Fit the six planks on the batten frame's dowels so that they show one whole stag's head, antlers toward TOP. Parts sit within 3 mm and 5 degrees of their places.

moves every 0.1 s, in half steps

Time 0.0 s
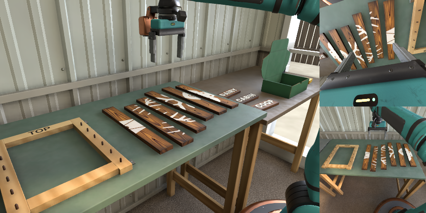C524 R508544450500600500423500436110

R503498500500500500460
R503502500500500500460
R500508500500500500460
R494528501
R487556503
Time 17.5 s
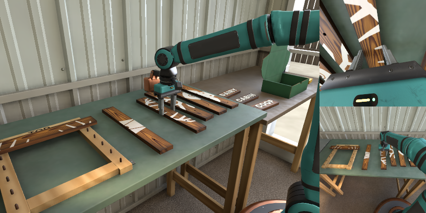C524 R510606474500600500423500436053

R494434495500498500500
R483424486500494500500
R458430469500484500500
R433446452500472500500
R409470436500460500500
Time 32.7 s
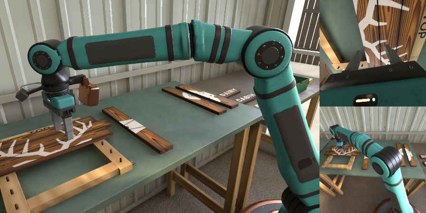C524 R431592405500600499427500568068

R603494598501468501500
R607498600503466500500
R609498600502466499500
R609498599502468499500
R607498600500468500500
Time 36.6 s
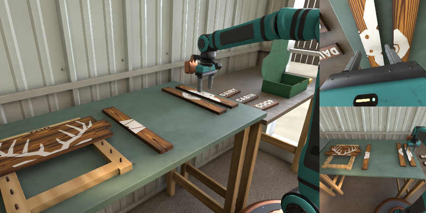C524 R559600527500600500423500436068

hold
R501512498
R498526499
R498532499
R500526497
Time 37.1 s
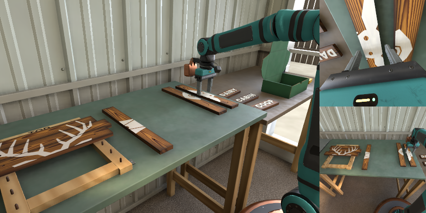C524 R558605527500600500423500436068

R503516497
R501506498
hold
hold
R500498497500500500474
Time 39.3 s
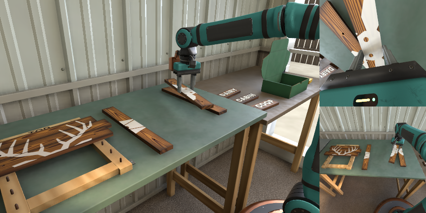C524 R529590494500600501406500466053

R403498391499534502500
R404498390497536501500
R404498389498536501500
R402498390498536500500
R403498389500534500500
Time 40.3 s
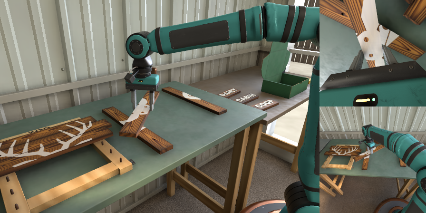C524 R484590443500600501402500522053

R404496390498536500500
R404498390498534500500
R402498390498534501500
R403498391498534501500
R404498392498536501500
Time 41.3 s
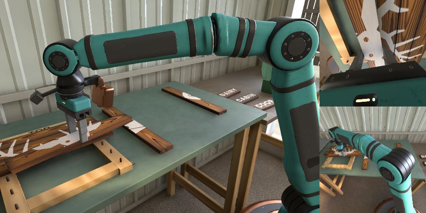C524 R442591396500600501427500569053

R448524439499522501500
R465528458499516501500
R483522480
R494514492500504500500
R500506497
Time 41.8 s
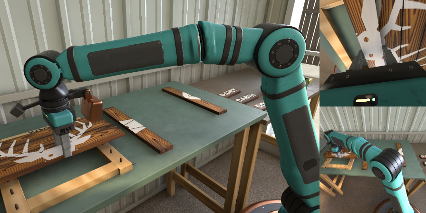C524 R433597387500600500436500577053

R501500498
hold
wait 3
R504496501
R506496502
hold
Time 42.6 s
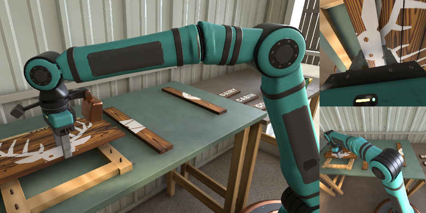C524 R433597387500600500436500577053

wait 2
R500498500
R500500500
R500504500
R503504500
R503504500
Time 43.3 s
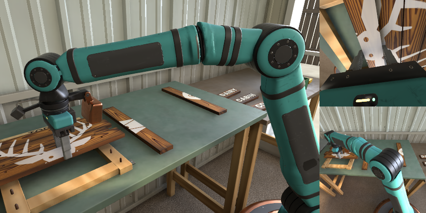C524 R433598387500600500436500577053

R503504500
R503504500
R503504500
R503502500
hold
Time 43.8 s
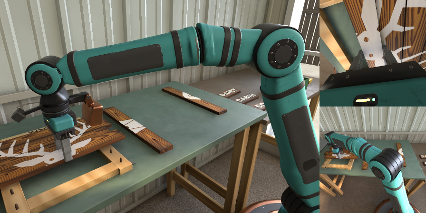C524 R433600387500600500436500577053

hold
R503498500500500500511
hold
hold
hold
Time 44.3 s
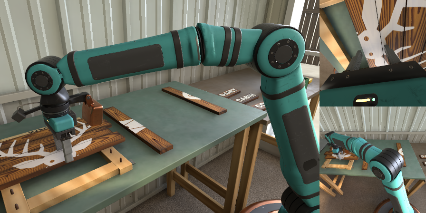C524 R433600387500600500436500577064

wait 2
R503486500500500500504
R503472503
R509458510500492500500
R519452521499484502500
R533462539499470502500
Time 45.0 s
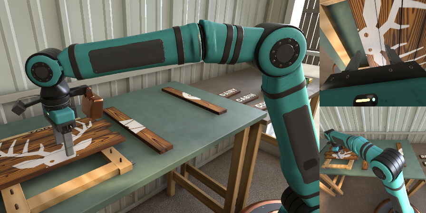C524 R434595388500600500434500575068

R544476553500458500500
R551492565500450500500
R556496571500446500500
R560498573500444500500
R559498572500442500500
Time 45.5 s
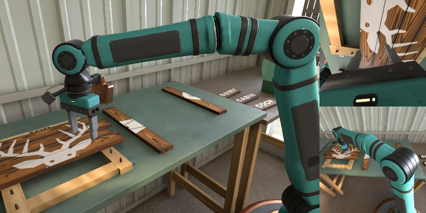C524 R444592402500600499412500547068

R559498572502442499500
R556498573503442501500
R559498574502444501500
R559498574500444500500
R559498574500444500500
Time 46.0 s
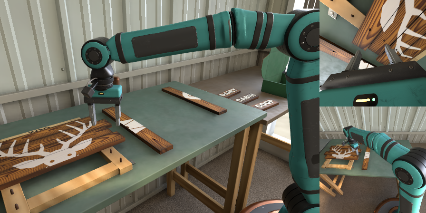C524 R459592421500600500400500498068

R557498573500442500500
R558498573502442500500
R555500569502444500500
R552508562500448500500
R544516555500452500500
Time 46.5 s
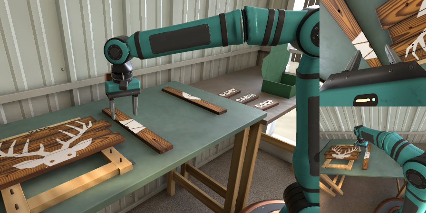C524 R471593437500600500411500454068

R534526540500462500500
R524532526502472501500
R514530515502484501500
R507520508
hold
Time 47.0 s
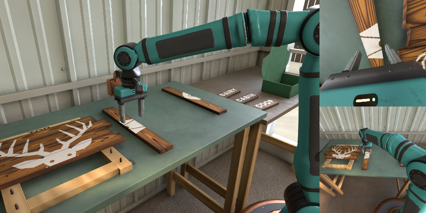C524 R476600443500600500423500437068

hold
hold
R504512498
R504524498
R503532500
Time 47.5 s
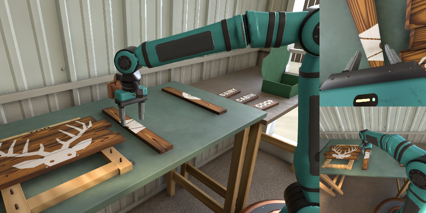C524 R476603443500600500422500437068

R503526500
R503516500500498500500
R503506500
hold
hold
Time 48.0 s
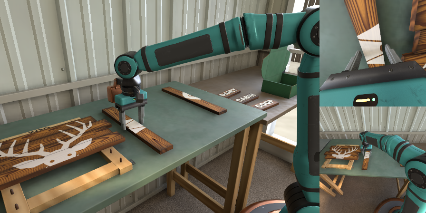C524 R476606443500600500423500436068

R503498500500500500474
hold
hold
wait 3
R503480500
R501460498
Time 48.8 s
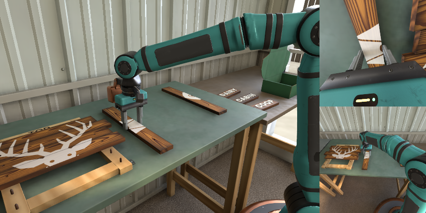C524 R476606443500600500423500436053

R499434492500498500500
R494422482500494500500
R484428463500482500500
R471446444500470500500
R461470424500456500500
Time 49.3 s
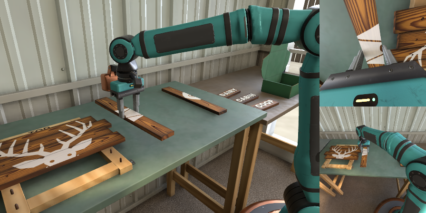C524 R473592437500600500430500429053

R455484412499446501500
R452494407498440501500
R452496404498440501500
R452498406498440501500
R452496405498440501500
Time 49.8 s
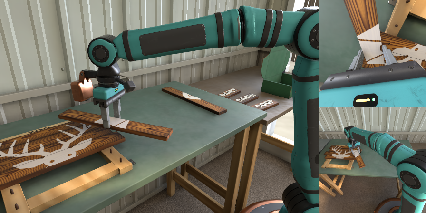C524 R461590416500600500469500405053

R453496406498440501500
R452496404500440500500
R453498405500440500500
R452496405498438502500
R453496406498440502500
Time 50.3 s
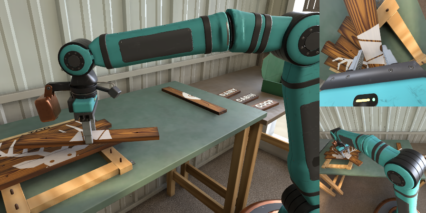C524 R451590396501600501513501401053

R456498410498440500500
R459504417500444500500
R464512429500448500500
R476522447499460502500
R484526464499472502500
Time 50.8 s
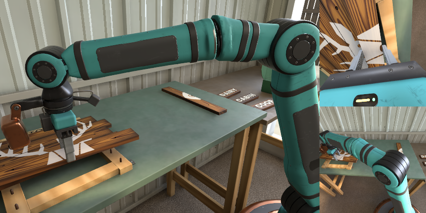C524 R440593376500600501558500419053

R493524483499486502500
R497514490500494500500
hold
hold
hold
R503500503500498500500
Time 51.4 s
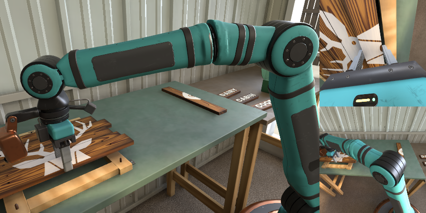C524 R439597373500600500564500423053

R503502503
R503504503
R503504500
R503504500
R503506500
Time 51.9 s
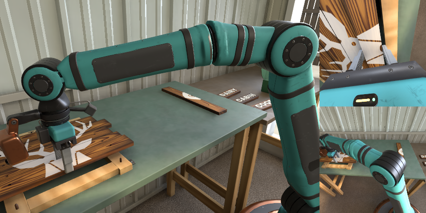C524 R439598374500600500564500423053

R503506500
R503506500
hold
hold
hold
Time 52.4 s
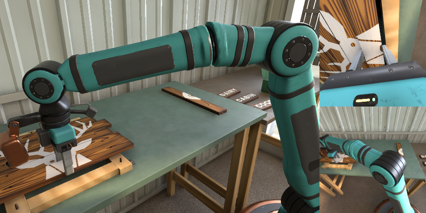C524 R439600374500600500564500423053

R503498500500500500510
hold
hold
hold
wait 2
R503486500499500502505
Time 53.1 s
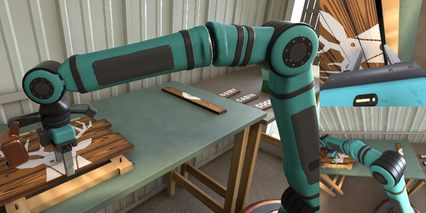C524 R439600374500600500564500423063

R505474504
R516458516500504500500
R527452533500510500500
R547460560500520500500
R564476584500528500500
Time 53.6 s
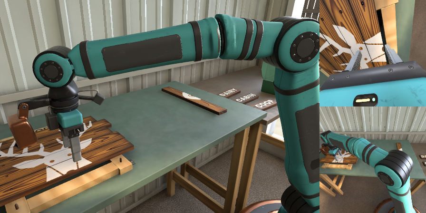C524 R444592381500600500558500418068

R576490602500534500500
R582494611500536500500
R584496613500536500500
R586498614500536500500
R585498614501536498500
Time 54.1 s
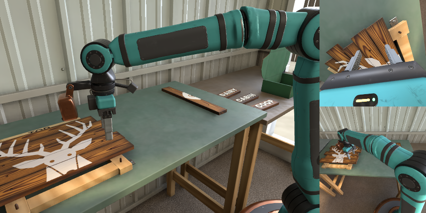C524 R463592407500600499532499405068

R585498615503536499500
R584498616502536499500
R585498615502536500500
R585498615502538500500
R585498615502538500500
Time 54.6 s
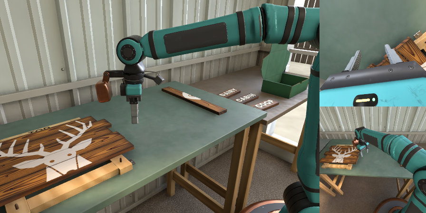C524 R482592434500600500503500400068

R585498613502536500500
R586498614500536500500
R585498615500536500500
R584498617502538498500
R584498617502536498500
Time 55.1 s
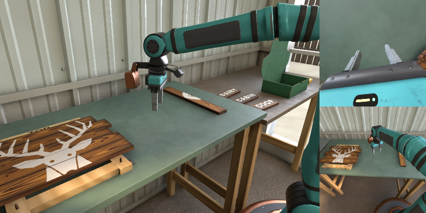C524 R501592460500600499473499404068

R584498615502536500500
R586498616502536499500
R586498615502538499500
R584498616502536499500
R583498617502536499500
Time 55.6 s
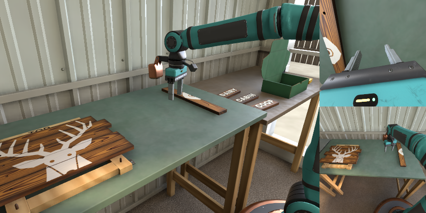C524 R519592484499600499449499414068

R583498616502536499500
R581500612502536499500
R575506601503534498500
R565516587503532497500
R547528566501524499500
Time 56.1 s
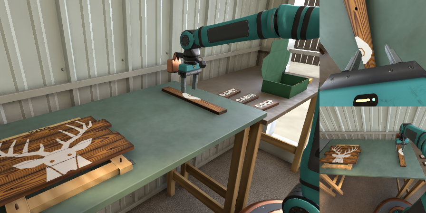C524 R537595509500600499425499434068

R531534546501518499500
R516530524
R508518509
R503508502
hold
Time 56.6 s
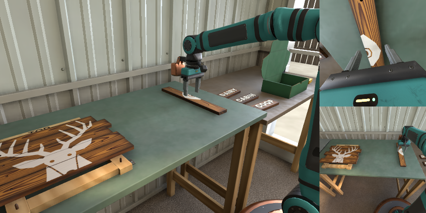C524 R540600514500600500422500438068

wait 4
R500498497
hold
R500498497
hold
hold
R500512497
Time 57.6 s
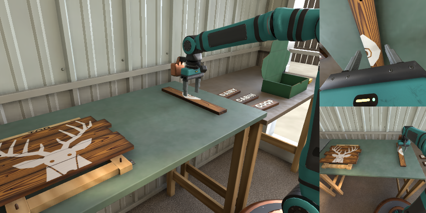C524 R540600514500600500422500438068

R500524497
R500532497
R501526498
R501516498
R501506498
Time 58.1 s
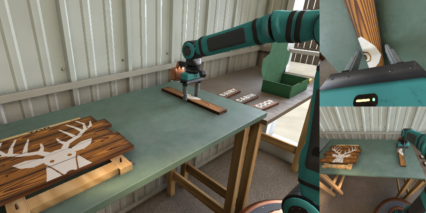C524 R540606514500600500422500438068

R501502498
hold
R501498498500500500474
hold
hold
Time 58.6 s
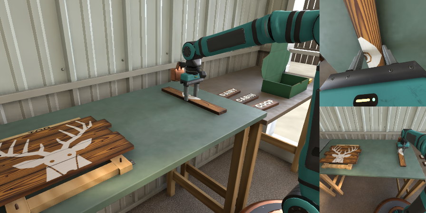C524 R540606514500600500422500438053

hold
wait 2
R501480498
R500462497
R495436491
R487422477500496500500
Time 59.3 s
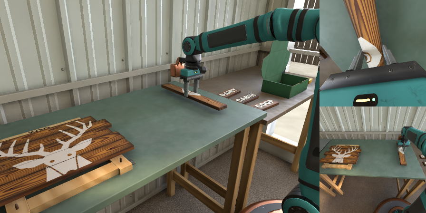C524 R539599513500600500422500438053

R473428450500488500500
R456446424502480501500
R441470399500472500500
R432486384499468501500
R429496376499464501500
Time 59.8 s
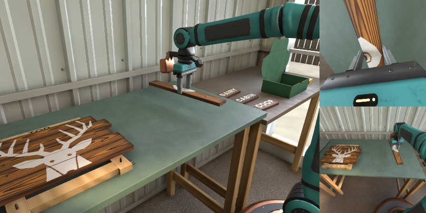C524 R527590493500600500435501424053

R427498374499462501500
R427498374498462501500
R427498375498462501500
R428498375498462501500
R429498375498462501500
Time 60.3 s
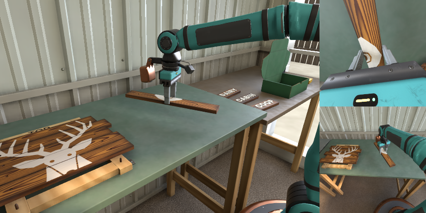C524 R510590465500600501461501408053

R428498375498462501500
R428498373498462501500
R427498374498462501500
R428498374498462500500
R426498375498462500500
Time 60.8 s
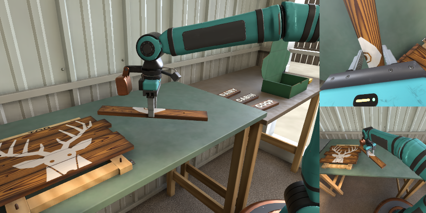C524 R493590436501600501491501400053

R429498376498462500500
R427498376498462502500
R429498376498462502500
R428496375498462502500
R428498374498462500500
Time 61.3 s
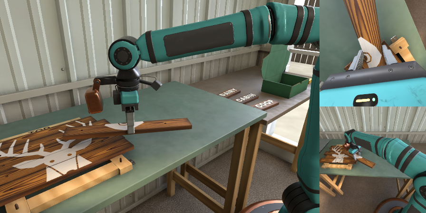C524 R477590407500600500522500402053

R427498374498462500500
R427498376500462500500
R428498378499462502500
R431500380497462501500
R438506392497464501500
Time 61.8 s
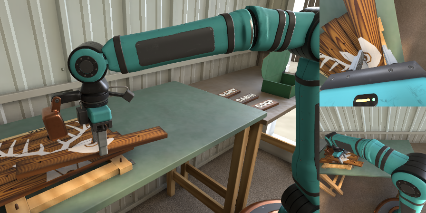C524 R460590379500600500550500414053

R446514407498468499500
R459524430499476502500
R473528452499482502500
R488524473
R496514489
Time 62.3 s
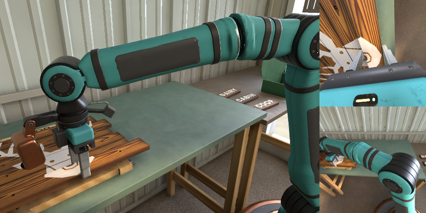C524 R452596366500600500564500423053

R500506497
R501500498500500500500
R503498500
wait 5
R504496501
hold
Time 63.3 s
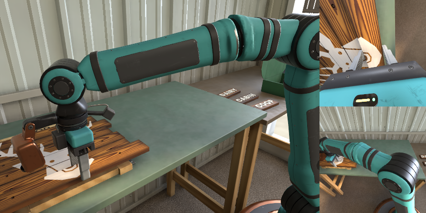C524 R452597366500600500564500423053

hold
hold
R502498501500498500500
R503500503
R503504503
R504504501
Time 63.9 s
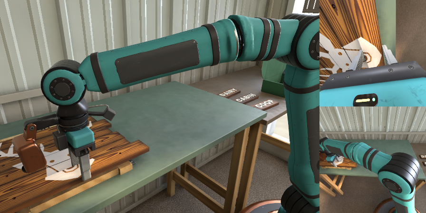C524 R452598367500600500564500423053

R503504500
R503504500
R503506500
R503504500
R501502498
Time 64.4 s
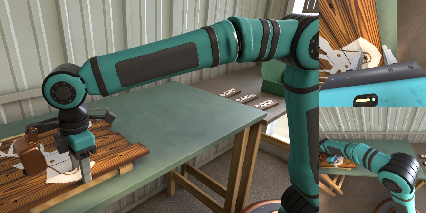C524 R452600367500600500564500423053

hold
hold
R503498500500500500511
hold
hold
hold
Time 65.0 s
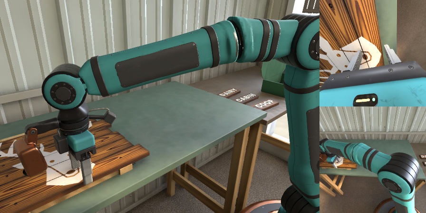C524 R452600366500600500564500423064

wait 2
R503480500
R503458500
R503422500
R503396500
R503382500
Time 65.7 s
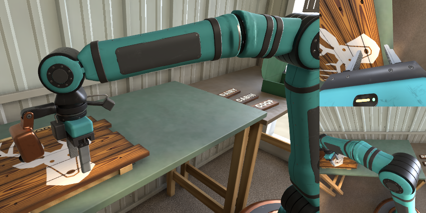C524 R452588366500600500564500423064

R503384500
R503410500
R503440500
R503470500
hold
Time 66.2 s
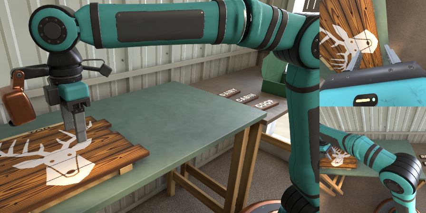C524 R452571366500600500564500423064

hold
hold
hold
hold
hold
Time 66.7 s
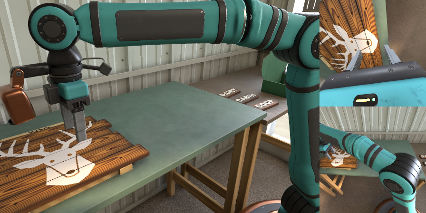C524 R452570366500600500564500423064

hold
hold
hold
hold
hold
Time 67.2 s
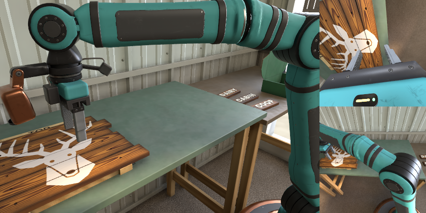C524 R452570366500600500564500423064

done
